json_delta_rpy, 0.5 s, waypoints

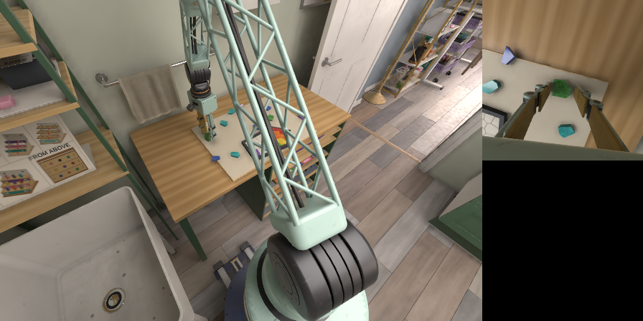R 783 -174 45, 0 0 -100, 100 9 0, 65. Base. Camera 41 164 784, 50 -38 -77, -60 -80 0

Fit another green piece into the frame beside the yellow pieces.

{"arm": {"position": {"x": 0.5, "y": -0.3, "z": 0.2}, "rotation": {"roll": 0.1, "pitch": 0.1, "yaw": -0.3}, "grip": 0.22}, "base": {"forward": -0.3, "left": 0.1, "turn_left": 0.0}}
